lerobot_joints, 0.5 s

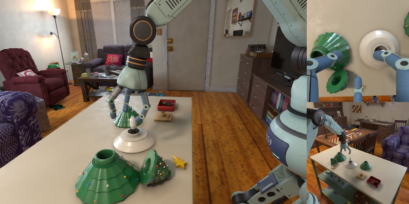R joints -11 27 95 -1 35 143, 560 118 946, 25 7 -97, -63 -75 -22, 69, tips 0 -43 146, 37 21 146, -37 21 146. Torso joints 257. Base. Camera 385 638 1176, 15 -93 -34, -99 -15 -3
{"j1.pos": -11.3, "j2.pos": 26.9, "j3.pos": 94.7, "j4.pos": -1.0, "j5.pos": 34.8, "j6.pos": 142.8, "grip.pos": 49, "thumb_x.pos": 0.0, "thumb_y.pos": -42.9, "thumb_z.pos": 146.2, "index_x.pos": 36.8, "index_y.pos": 21.3, "index_z.pos": 146.3, "middle_x.pos": -36.6, "middle_y.pos": 21.5, "middle_z.pos": 146.3, "t1.pos": 256.5, "forward.pos": 0.0, "left.pos": 0.0, "turn_left.pos": 0.0}

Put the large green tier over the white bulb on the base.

{"j1.pos": -20.3, "j2.pos": 24.6, "j3.pos": 111.8, "j4.pos": 0.5, "j5.pos": -5.5, "j6.pos": 135.6, "grip.pos": 49, "thumb_x.pos": 0.0, "thumb_y.pos": -43.0, "thumb_z.pos": 146.2, "index_x.pos": 37.8, "index_y.pos": 21.4, "index_z.pos": 146.3, "middle_x.pos": -37.3, "middle_y.pos": 22.0, "middle_z.pos": 146.3, "t1.pos": 256.5, "forward.pos": 0.0, "left.pos": 0.0, "turn_left.pos": 0.0}
